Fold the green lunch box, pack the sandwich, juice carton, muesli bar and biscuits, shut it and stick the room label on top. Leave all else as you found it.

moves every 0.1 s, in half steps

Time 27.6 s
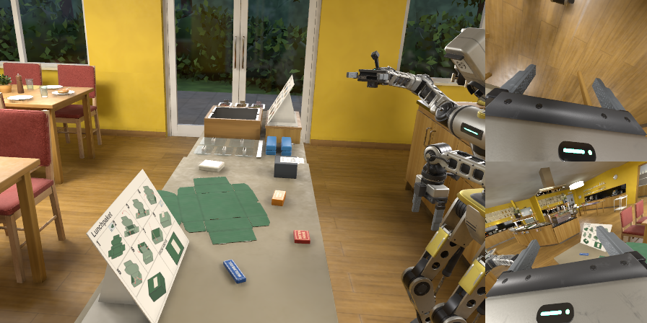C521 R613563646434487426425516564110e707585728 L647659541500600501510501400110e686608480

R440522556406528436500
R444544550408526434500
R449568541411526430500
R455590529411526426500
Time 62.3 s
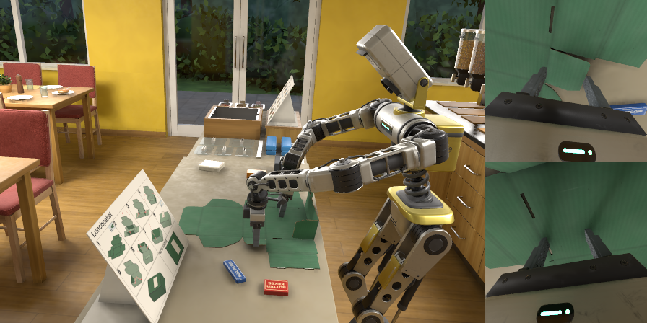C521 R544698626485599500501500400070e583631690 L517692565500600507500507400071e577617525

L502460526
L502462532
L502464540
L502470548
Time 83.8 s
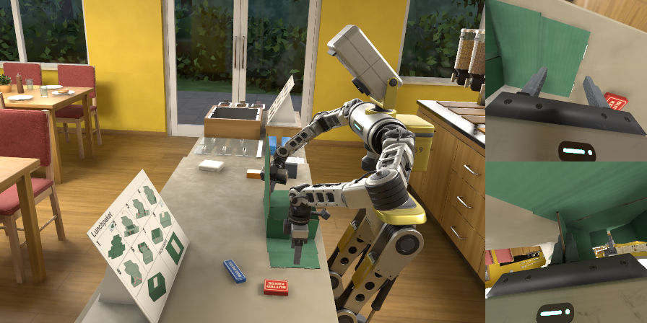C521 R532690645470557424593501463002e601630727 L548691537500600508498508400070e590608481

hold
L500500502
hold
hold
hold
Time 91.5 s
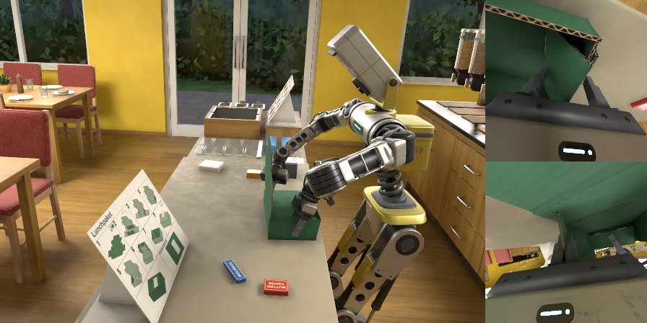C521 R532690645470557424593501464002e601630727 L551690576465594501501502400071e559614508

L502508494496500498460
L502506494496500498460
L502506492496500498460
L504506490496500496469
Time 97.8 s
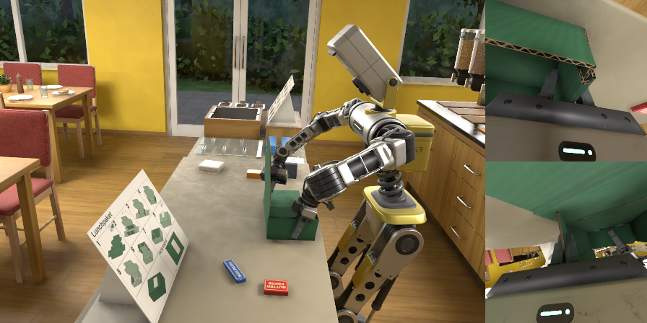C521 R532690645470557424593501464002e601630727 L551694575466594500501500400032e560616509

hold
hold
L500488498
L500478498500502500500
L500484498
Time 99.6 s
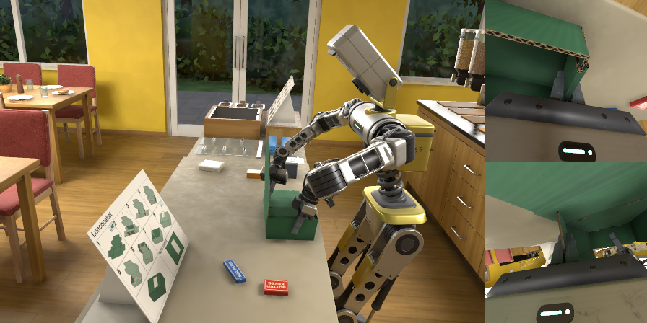C521 R531690645470557423593500464002e601630727 L551691575466594500500500400009e560614508

hold
hold
L500498502500500500497
hold
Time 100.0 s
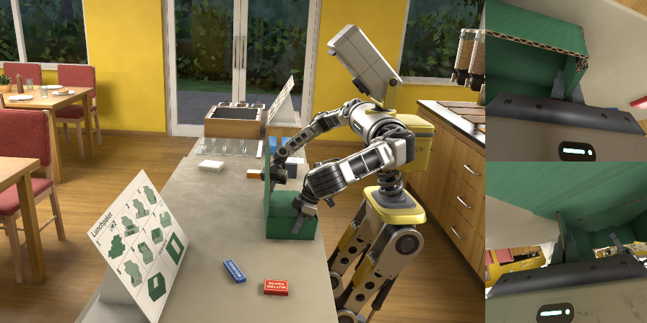C521 R531690645470557423593500463002e601630727 L551691575466594500499499400009e560614508

L498498502
L498496502
hold
hold
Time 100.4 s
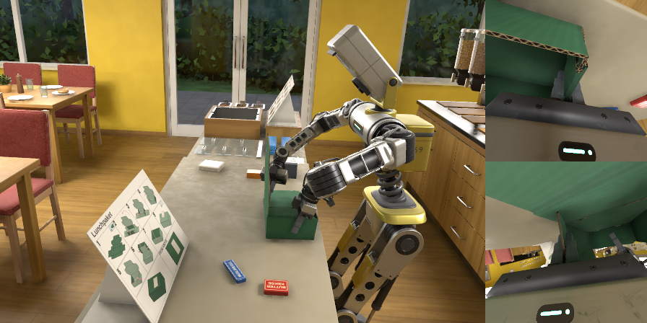C521 R531690645470556423593500463002e601630727 L551691575466594499499499400008e560614508

L500496502
hold
hold
hold
L498516502e500506500
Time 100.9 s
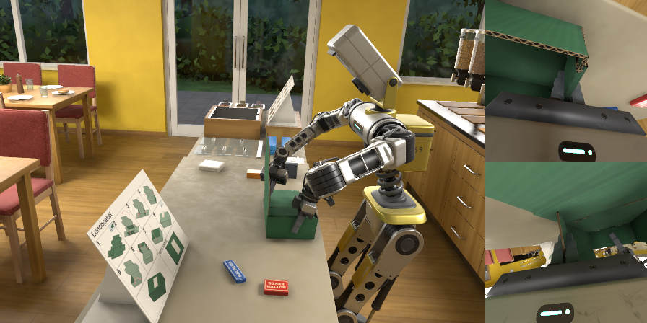C521 R531690645470556423593500463002e601630727 L551690575466594499499499400008e560614508

L498534502e500516504
L500538498e502520504
L500548498e502528506
L500554498500498498507e502532508
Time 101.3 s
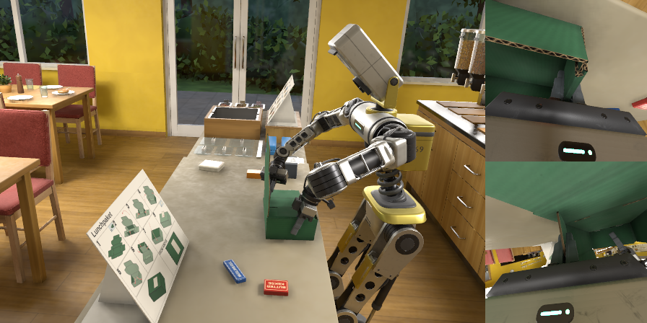C521 R531690645469557424593501463002e601630727 L550693575464593500498500400009e560615509

L502552496e502526506
L502542498
L500538498
L498538498
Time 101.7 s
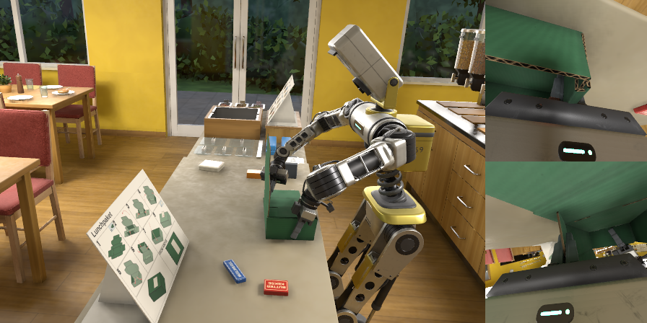C521 R531690645469557424593501463002e601630727 L551696575466594500499500400010e559616509

hold
L498536498
hold
hold
L498536498500498502510
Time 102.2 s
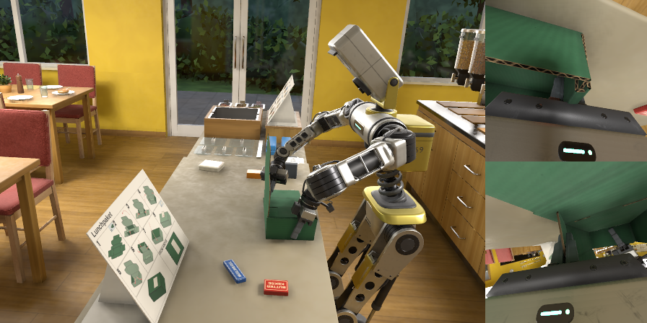C521 R532690645469557424593501463002e601630727 L551696575467594500499500400009e559617509

hold
hold
hold
hold
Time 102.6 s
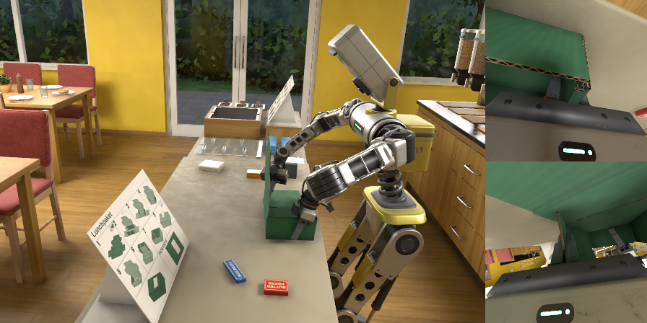C521 R532690645469557424593501463002e601630727 L551697576469595502499501400019e560616509

L494534494496498506491
hold
hold
L494532496498498508500
hold
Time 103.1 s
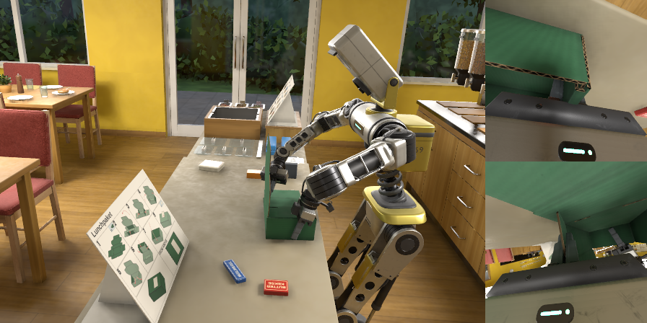C521 R532690645469557424593501463002e601630727 L551697575469595501499501400011e560616509

hold
L494528496498498508521
L494522496
L494524494492498508500
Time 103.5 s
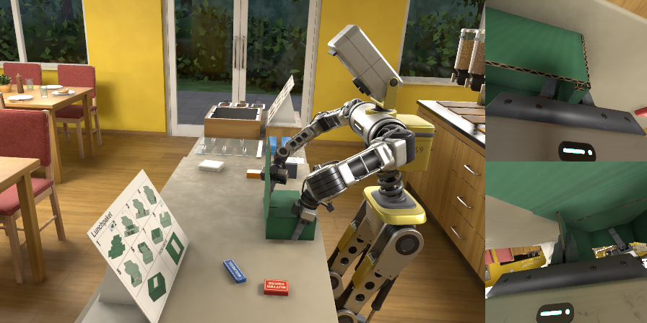C521 R532690645469557424593501463002e601630727 L551696575468595501498500400032e560616509

L496526492486498506500
L496528490482498506500
L496530492480498506500
L496530494
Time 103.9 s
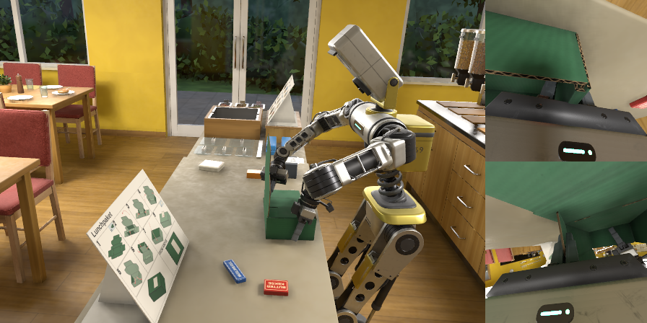C521 R532690645469557424593501463002e601630727 L551697574468594492498490400032e558617512

L496528498
L496516502502496506500
L496504504508496506500
L496494504510496508500
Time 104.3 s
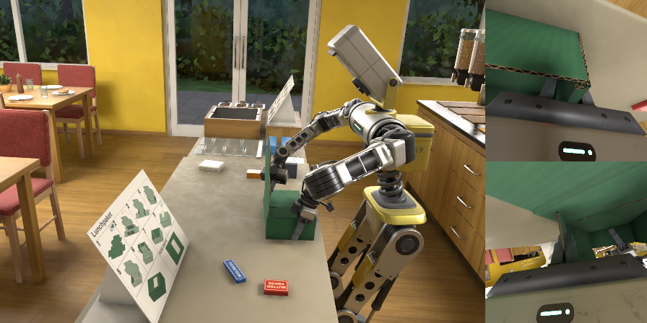C521 R531690645469557424593501463002e601630727 L551696575467595497499496400032e559617511

L496486504510498506500
hold
L500496500502500502500
Le498494502
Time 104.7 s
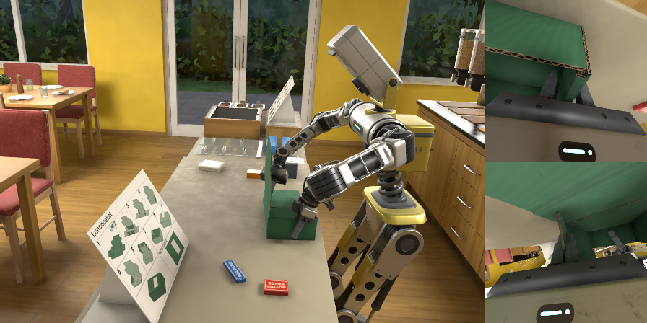C521 R532690645470557424593501464002e601630727 L551694575466594501499500400032e560616508

hold
hold
hold
hold
L500504498
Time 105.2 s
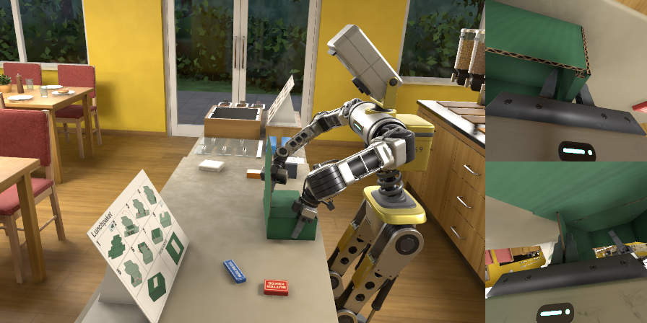C521 R532690645470557424593501464002e601630727 L551694575465594500499500400032e560615509

hold
hold
hold
R512484526502506494540 L498506500500498500482
R520464550504514488540 L496510500
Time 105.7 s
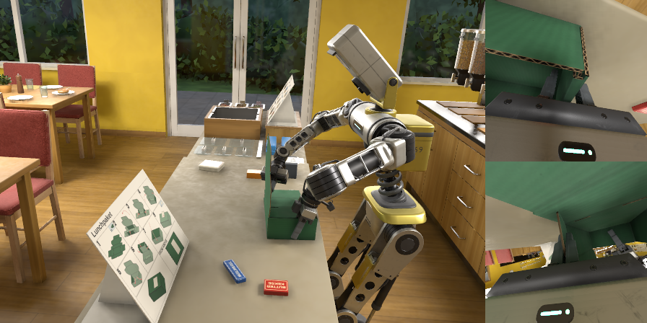C521 R533689647469558425592499462011e603627728 L551695575465594500500500400030e560616509

R514456548506526482540 L498512502
R508464536508536474540 L500514500
R504472532508542472540 L500514500
R502480532508544472530 L500514498
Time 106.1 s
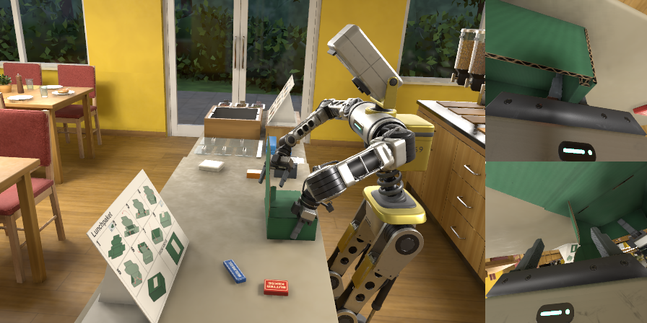C521 R535680656462568437579488440091e608615732 L550696575466594500500500400014e560617509

R496494534508544470500 L498514498
R488508538510544470500
R484520540510544470500
R482526540508544470500
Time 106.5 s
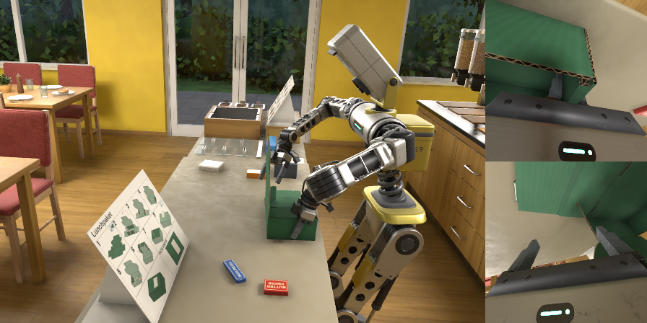C521 R533681665461580455551479417110e607613733 L551696575467594501500501400014e560617509

R482528542508542470500
R484528542510542470500
R484528540510544472500
R488526532508540474500
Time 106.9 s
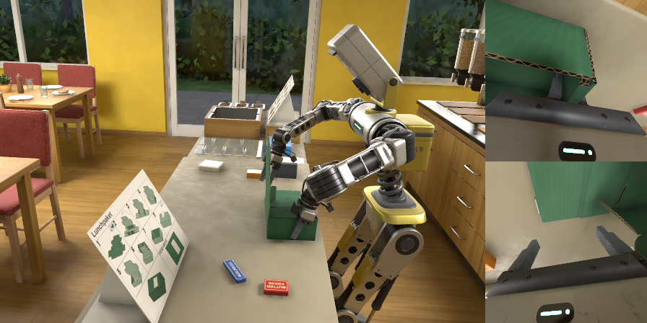C521 R530687674468591473516477404110e602618731 L551696575467594501500501400014e560617509

R504518496506528480500
R522510460504516488500
R546504446502508498500
R562502447502504506500
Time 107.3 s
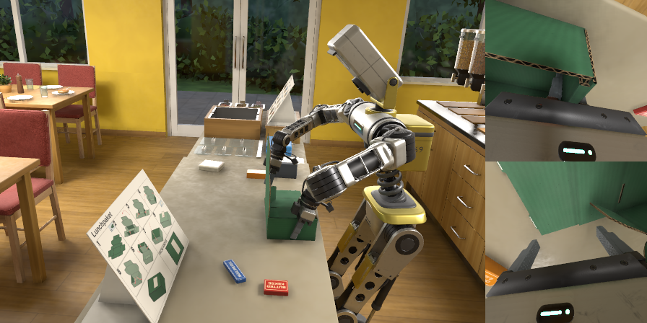C521 R533690670474594480500479402110e599622729 L551696575467594501500501400014e560617509

R557500440500502512500e506504500
R541500432500502514500
R523500428500504516500
R509500430498504516500
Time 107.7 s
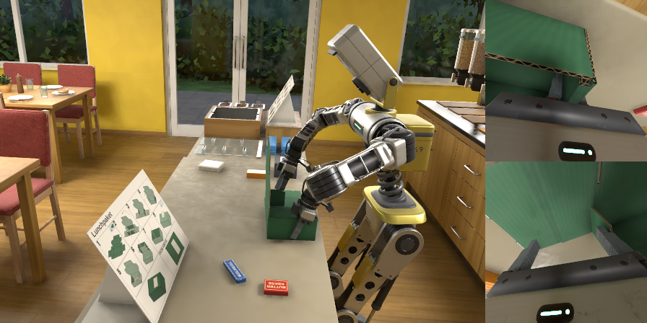C521 R544690654463591482499480402110e598627727 L551696575467594501500501400014e560617509

R491500438498502514500
R480500444500502514500
R472502454
R468502462500500504500
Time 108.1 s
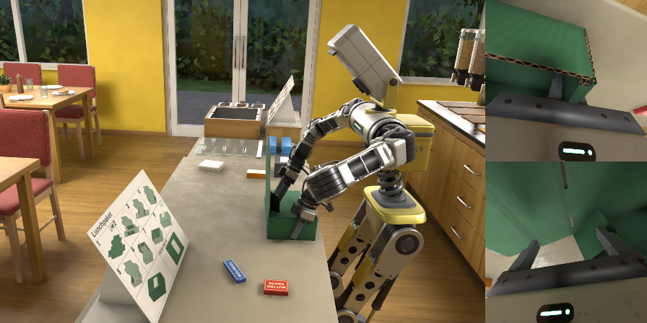C521 R541690642454587482499480402110e592637719 L551696575467594501499501400014e560617509

R472502476
R480500486
R488500494
R498500500
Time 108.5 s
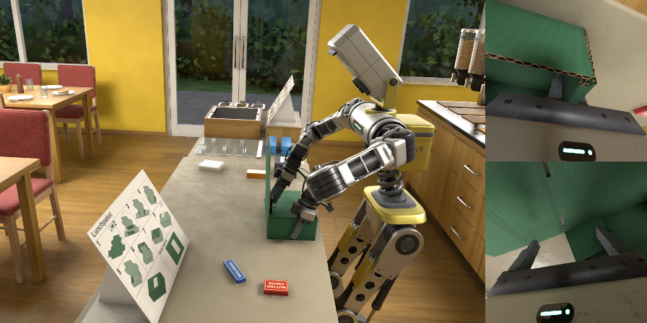C521 R536690638453587482499480402110e588640715 L551696575467594501499501400014e560617509

R518500516
R536500534500500498500
R538500548500498492500
R528500556500498486500
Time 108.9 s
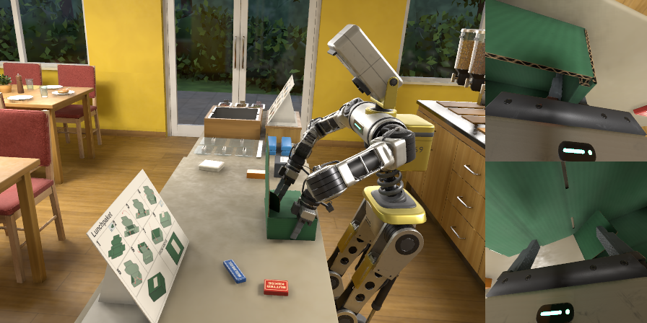C521 R542690645456588482500480402110e594635721 L551696575467594501499501400014e560617509

R513500562500498484500
R505502566500496482500
R515502570502494472500
R533500570506494460500
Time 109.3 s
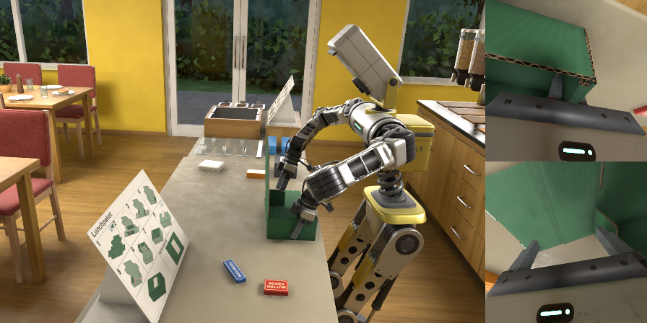C521 R546690659470594481499480402110e601623729 L551696575467594501499501400014e560617509

R541498570506492454500
R543496568506492452500
R549494562504492456500
R558494555504494464500
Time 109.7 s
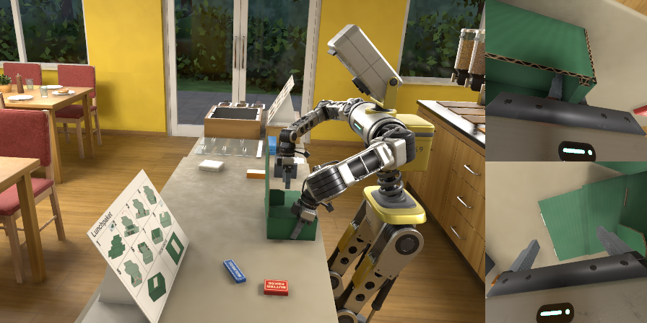C521 R556689674504599484499485401110e604616731 L551696575467594501499501400014e560617509

R572496539504496478500
R580500523
R552500510
R516500502
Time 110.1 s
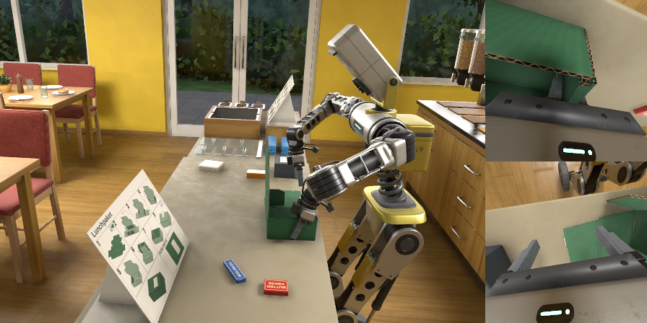C521 R570688680514598486500486401110e612608734 L551696575467594501499501400014e560617509

R500502500500500498500
hold
hold
R532502494500502500500
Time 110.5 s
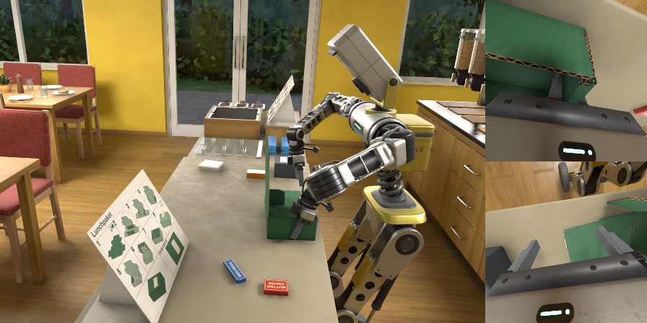C521 R570688680514598486500486401110e611608734 L551696575467594501499501400014e560617509

R568504489
R580506485496500494500
R572508479490500490500
R546508464490498488500
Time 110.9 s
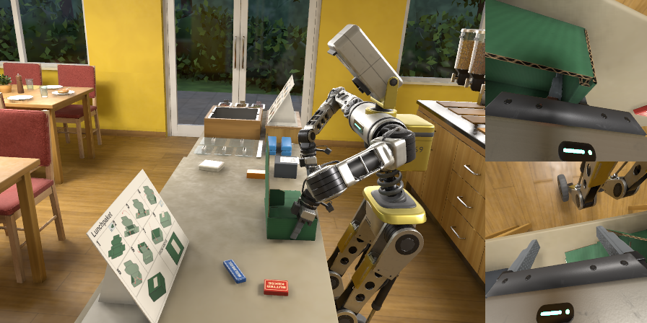C521 R586689677518597483498483401110e617602735 L551696575467594501499501400014e560617509

R522506448492496486500
R505504438494496488500
R495502442498496492500
R476498472504500502500
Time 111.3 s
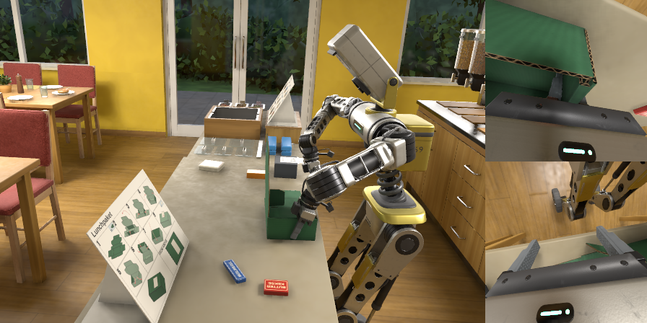C521 R588690665526594480500479402110e610613733 L551696575467594501499501400014e560617509

R460494506508504512500
R454494520510506516500
R450494522510506516500
R438496515506504516500
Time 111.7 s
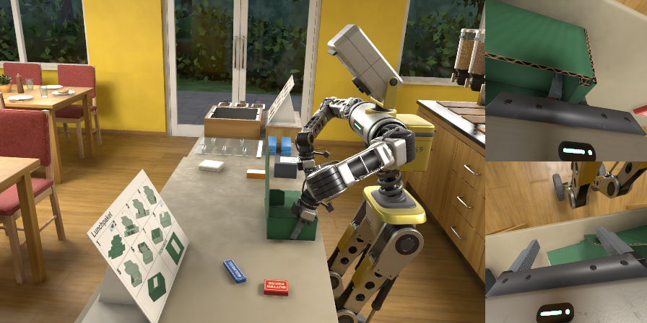C521 R579689667515598486498486401110e609614733 L551696575467594501499501400014e560617509

R428498503502504518500e480506496
R430498483500504518500
R434498467500502516500
R446498450500500510500
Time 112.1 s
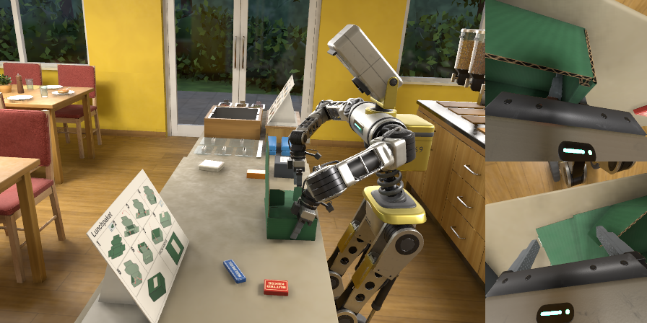C521 R564689665503599486498486401110e602618731 L551696575467594501499500400014e560617509

R459498438500502506500
R475498434
R489500438
R503500440
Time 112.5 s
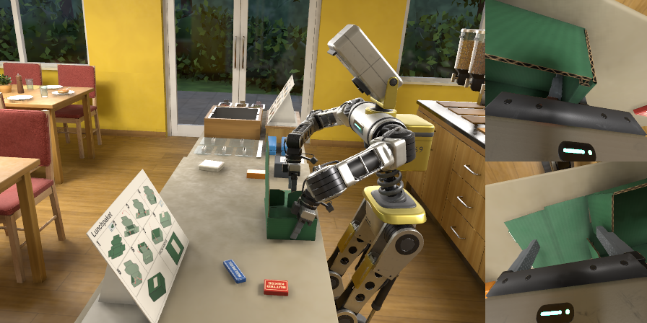C521 R558688651500599486497486401110e590629723 L551696575467594501499500400014e560617509

R513500442500500500500
R524502450
R530502460
R526502472
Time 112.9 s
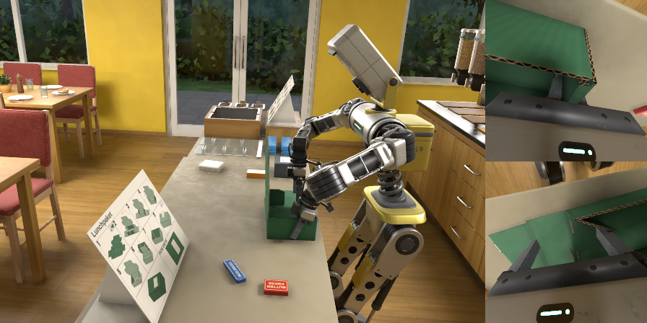C521 R563688640500599487497487401110e585635716 L551696575467594501500500400014e560617509

R520502484
R510502492
R500500500
R480500518
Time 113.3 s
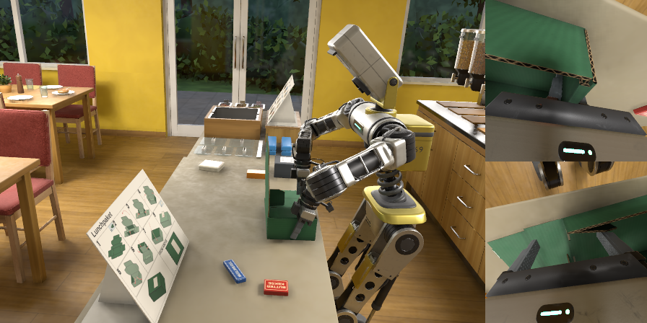C521 R565688638500599486497486401110e584637715 L551696575467594501499501400014e560617509

R462500538
R462500554
R473498560
R489500560
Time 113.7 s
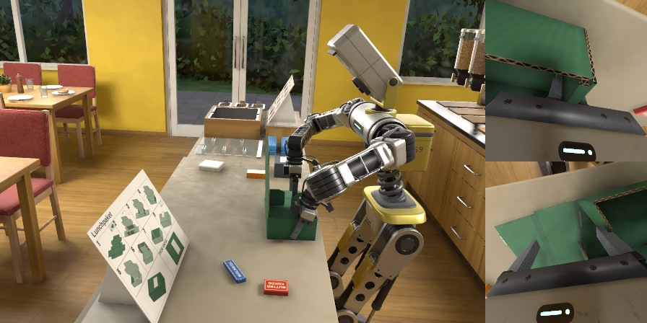C521 R558688649500599486497486401110e589631722 L551696575467594501499501400014e560617509

R499502562
R491506570504500500500
R477510578506500500500
R471512582506500500500
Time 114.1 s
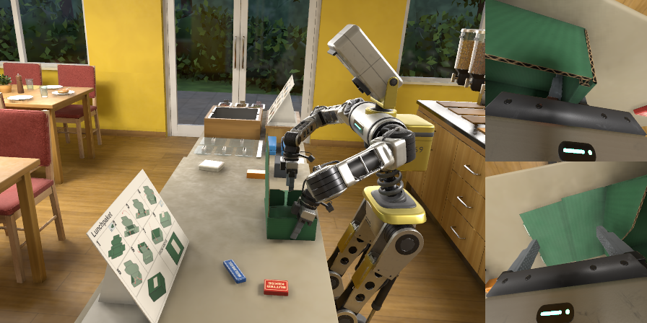C521 R556689664500599488497488401110e598623728 L551696575467594501499501400014e560617509

R473512578506500500500
R484506548
R494502516502500500500
hold
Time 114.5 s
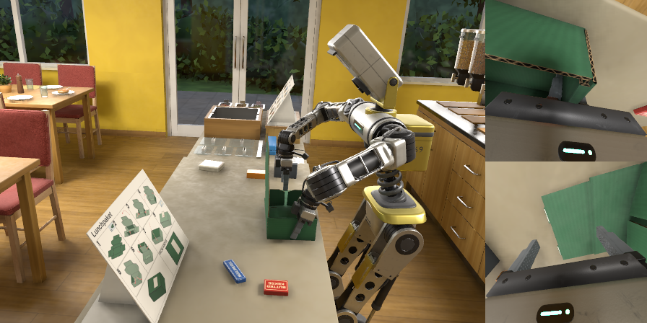C521 R553691675500600491498491400110e601619730 L551696575467594501499501400014e560617509

hold
hold
hold
R500500498
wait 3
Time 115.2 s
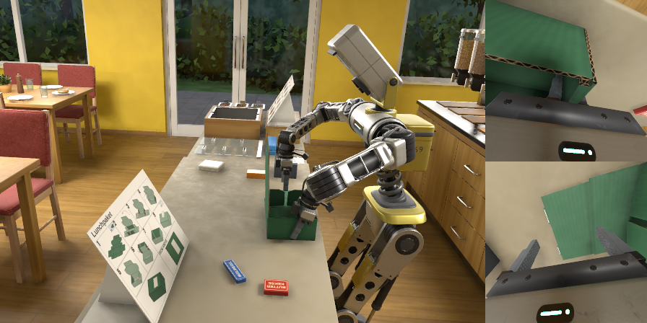C521 R553691675500600491497491400110e601619730 L551696575467594501499501400014e560617509

R498520498500500500460
R498540496
R498538496e488510494
R498526494e488508494
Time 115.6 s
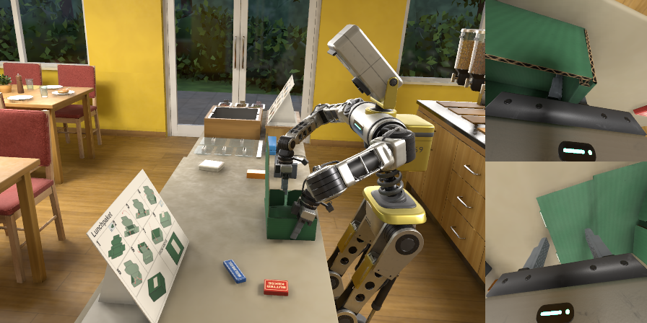C521 R552697674500600491497491400070e600621729 L551696575467594501499501400014e560617509

R498514486
R500504478
R500504480
R498502488
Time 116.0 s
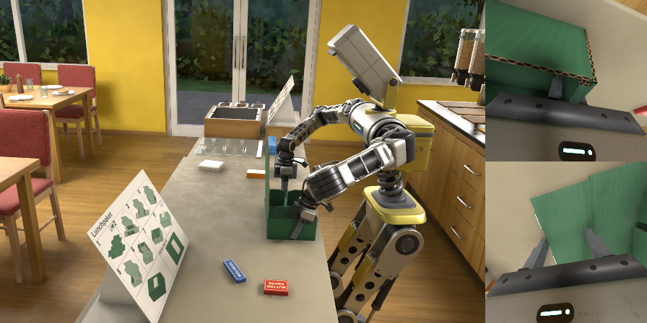C521 R552698672500600493497493400071e598623728 L551696575467594501499501400014e560617509

R500490488
R500478488
R500468484
R498464480
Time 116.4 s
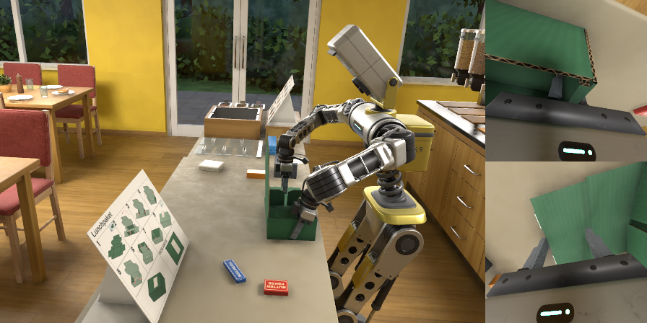C521 R552694672500600493497493400071e598622728 L551696575467594501499501400014e560617509

R500460474
R500460470
R498462464
R498466458
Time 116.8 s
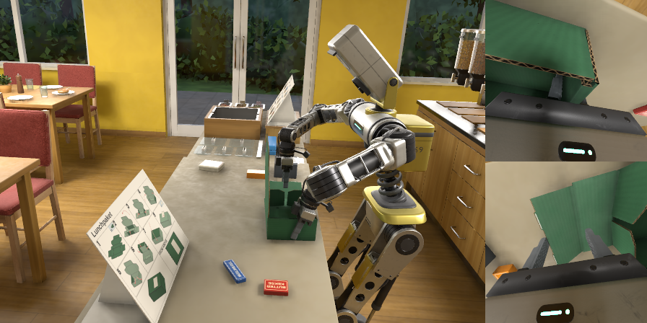C521 R552685667500600493497493400071e596621728 L551696575467594500500500400014e560617509

R498472454
R498476454
R500472474
R500470506
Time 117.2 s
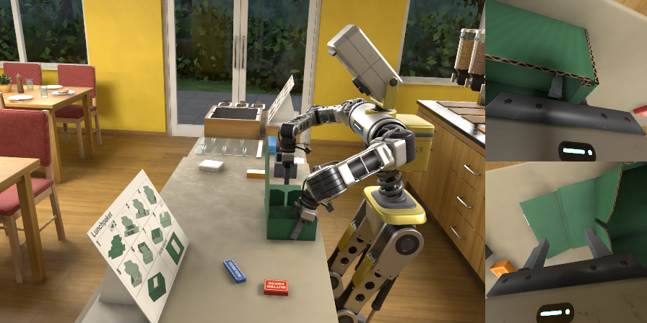C521 R552678661500600492497492400070e591623725 L551696575467594501500500400014e560617509

R500486554502500500500
R501508586506500498500
R503520600508500498500
R501524602510500500500
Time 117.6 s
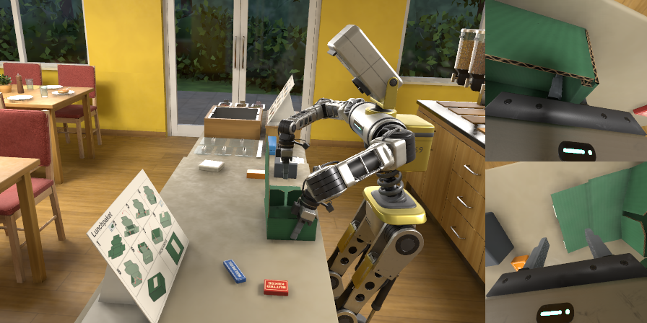C521 R552679677501600496497496400070e601615731 L551696575467594500500500400014e560617509

R501536594508500500500
R501544582504500500500
R502530550
R500510516502500500500
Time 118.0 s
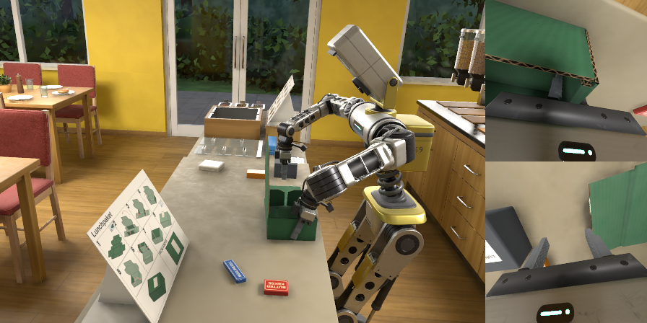C521 R553686694500600500497500400070e609610733 L551696575467594501500500400014e560617509

hold
hold
R498542494
R496572486
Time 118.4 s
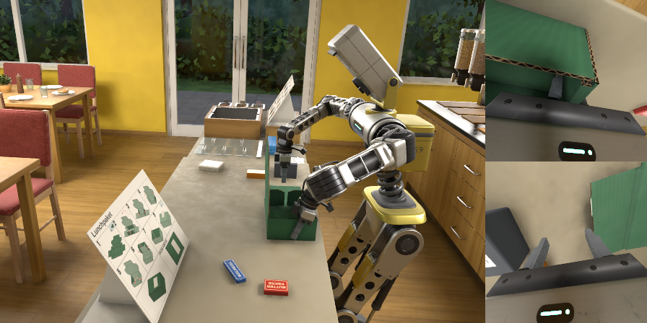C521 R553692693501600500497500400070e608612733 L551696575467594500500500400014e560617509

R498532470
R498468452
R497438438
R497440426
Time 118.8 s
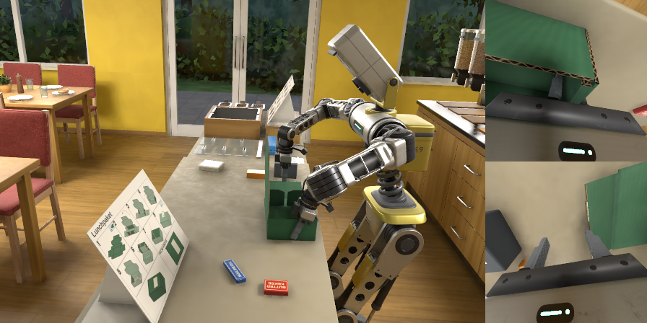C521 R552685684500600501497501400069e604615732 L551696575467594500500500400014e560617509

R499456432e466510490
R498470448
R498470458
R498470464498500500500
